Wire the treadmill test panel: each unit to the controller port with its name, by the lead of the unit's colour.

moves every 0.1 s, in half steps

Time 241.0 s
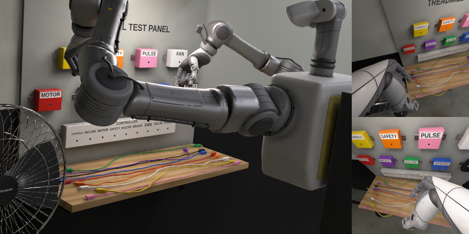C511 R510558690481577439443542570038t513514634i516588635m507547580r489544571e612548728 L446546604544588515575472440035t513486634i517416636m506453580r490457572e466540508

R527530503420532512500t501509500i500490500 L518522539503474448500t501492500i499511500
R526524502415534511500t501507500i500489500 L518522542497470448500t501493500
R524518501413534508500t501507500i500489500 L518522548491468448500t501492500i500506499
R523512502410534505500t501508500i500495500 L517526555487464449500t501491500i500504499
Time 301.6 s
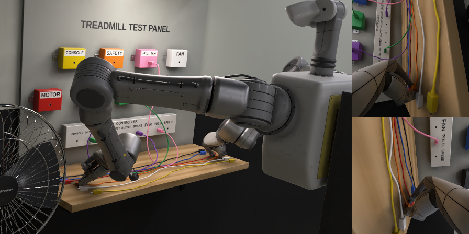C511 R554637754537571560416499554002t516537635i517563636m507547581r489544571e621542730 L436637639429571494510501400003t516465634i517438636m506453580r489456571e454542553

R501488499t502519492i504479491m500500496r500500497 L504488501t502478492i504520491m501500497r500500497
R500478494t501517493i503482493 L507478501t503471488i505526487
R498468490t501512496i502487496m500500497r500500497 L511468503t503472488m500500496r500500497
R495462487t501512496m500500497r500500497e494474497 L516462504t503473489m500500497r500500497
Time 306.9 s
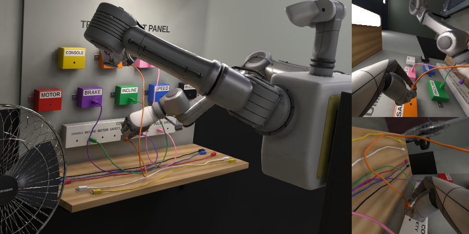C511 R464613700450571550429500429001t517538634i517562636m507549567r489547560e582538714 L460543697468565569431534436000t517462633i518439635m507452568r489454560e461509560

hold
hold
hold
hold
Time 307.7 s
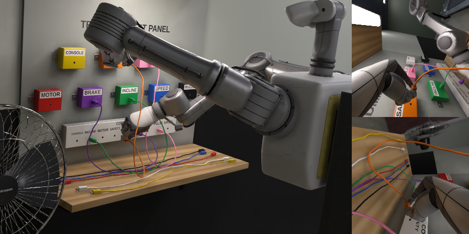C511 R464613701450571550429500429001t517538634i517562636m507549567r489547560e582538715 L460543697468565569431534436000t517462633i518439635m507452568r489454560e461509560

hold
hold
R497500509 L496498507
R489502520500498500500 L485502516500498500500
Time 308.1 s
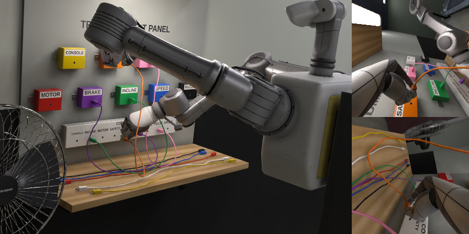C511 R463613701450571550429500429001t517538634i517562636m507549567r489547560e582539714 L460543697468565569431534436000t517462633i518439635m507452568r489454560e461509561

R484502529501496501500 L477504522
R482502530 L475504523500498500500
R485500524 L478500520500498500500
R488498519 L485498516500498500500
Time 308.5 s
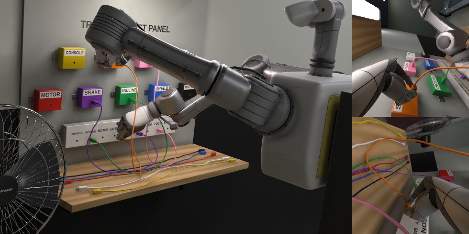C511 R459614707449570549431500428001t517538634i517562636m507549567r489547560e580541713 L454544702468566568432534435000t517462633i518439635m507452568r489454560e461510566

R490496513 L489496512
R492498509 L493498510
R492498509 L495498509
R493498510 L493500510
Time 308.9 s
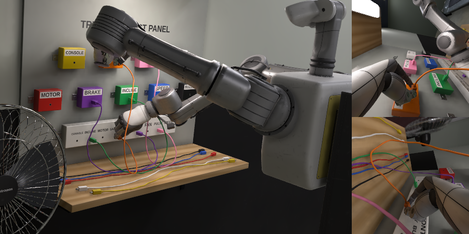C511 R456614710449570549431500428001t517538634i517562636m507549567r489547560e579542712 L451544705468566568433534435000t517462633i518439635m507452568r489454560e461511569

R495498509 L490500513
R496500510t503514495i503484493 L486504517
R492504514t503517494i503481492 L484508523
R488506519t504520493i504479491 L484508523t506473489
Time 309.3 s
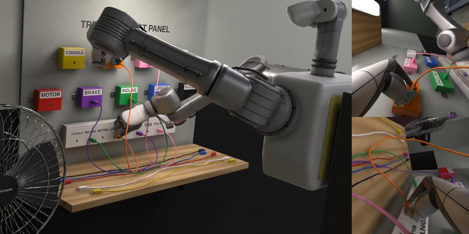C511 R455614710449570549431500428001t517538633i517561635m507549567r489547560e577543711 L449544706468566568432534435000t517462633i518440635m507452568r489454560e462512572

R484506523t504523491i504476490 L485506519t503474489i505526487
R481508526t504526489i505474488 Lt502474489i504526487
Rt505527489i503473487 Lt503474489
Rt503527489 Lt503473489
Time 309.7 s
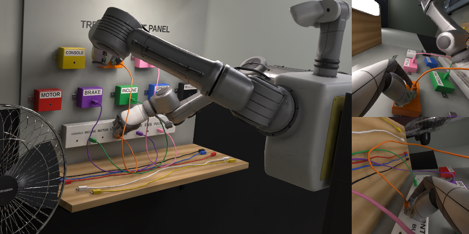C511 R454614711449570549431500428001t516537633i518560635m507549567r489547560e576545710 L449544706468566568432534435001t516463633i518441635m507452568r489454560e462512573

R486506520t503528489i505473487 Lt503473489
Rt503528489 Lt503473489
Rt503528488 Lt503473489
Rt503528488 Lt503473489
Rt502524491i504477490 Lt502477492i503522490
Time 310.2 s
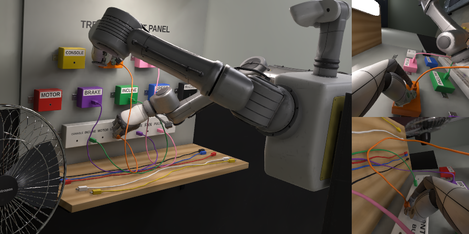C511 R454614711449570549431500428001t516537633i518560635m507549567r489547560e575545710 L449544706468566568432534435001t516463633i518441635m507452568r489454560e462512574

R493504516t501510497i502490496 L489504512t501490497i501510496
R500500508t500500501i499500500 L497502506t500501500i499500500
R504500504t500499500i499500500 L501500501i499500500
R507498498t500499500i499500500 L507498496t500501500i500500499
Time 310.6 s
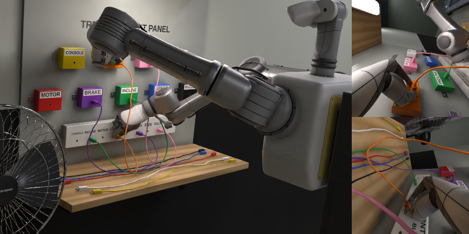C511 R454614712449570550431500428003t516536634i517562635m507549567r489547560e576544711 L449544707467566568433534435002t516464633i518439635m507452568r489454560e461511572

R511494494t500499499 L510494493i500500499
R513490493t500498500i500501499 L511492491t500503500i500499499
R518482487t499497500i500502499 L516482480t500504500i500498500
R525472479i500502499 L523472467
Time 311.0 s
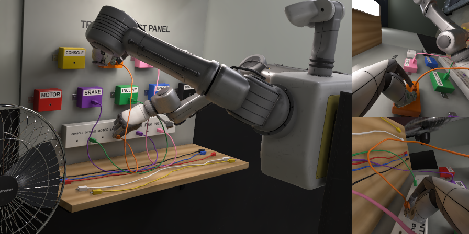C511 R456613710449570550430500428007t516534634i517565635m507549567r489547560e578542712 L450543705467566568433534434007t516467633i518437634m507452568r489454560e461510569

R540462466t500499500i500501499 L540466447t500501500i500499500
R553456456i500502500m500500502r500499503 L559470429t500499500i499497500m500499503r500502504
R566454444i500502501m500498507r500499505 L577478416t500499501i499497501m500500505r500503507
R577456436i499502501m500499505r500499506e537442513 L588492410i499497501m500501509r500502508
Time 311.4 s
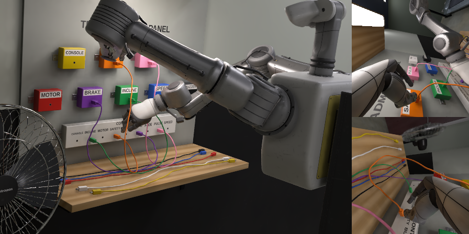C511 R466605701449570550431500428009t516533634i517567635m507548570r489546563e585531716 L461538691467565568433534435009t516468633i517433635m507451571r489456564e463504554

R584458431499502499500m500499507r500499506e540438510 L585508404m500501505r500501506
R587462431499506499500t500500501m500501504r500499505e534442505 L574524399i499499500m499499504r500500504
R592466441500518500500m499501504r500498504e528444499 L539544394m499500502
R599472456500532500500i500501500m499500502e524446495 L501562397m500500502
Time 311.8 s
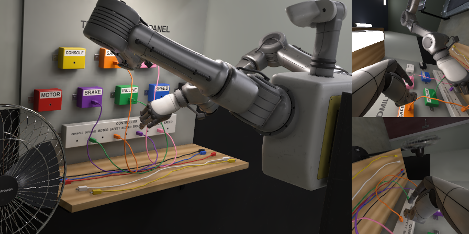C511 R484597688451570553426500432009t516533634i516568635m507548577r489544570e594519717 L475542670467565568433534434010t516467634i517431636m506452577r489457571e464507534

R603482482499542499500m500500502e523456497 L472570410496488499500m500500502
R604490510499546499500m500500502r500500501e527468501 L454572426490472499500m500500502
R597498537499548499500m500500502e528480505 L453568445487460499500
R589506557501548499500e526492508 L461564454487452499500m500501501
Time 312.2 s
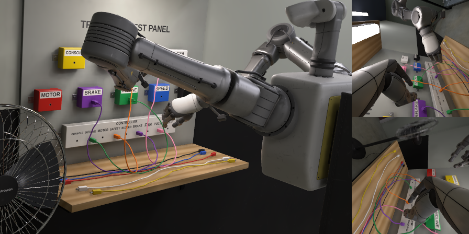C511 R506594689469570564409499458010t516533635i517569636m507548579r489543571e600512718 L466557653456568559445532422009t516467634i516431636m507452580r489456571e466513520

R580508564501548499500m500499501e523496508 L466564460487450499500
R574510564501548499500e520500508 L469564463486450500500
R570510563501548499500e519504509 L475566465486450500500
R571510564501548499500e519506509 L481568468486448500500
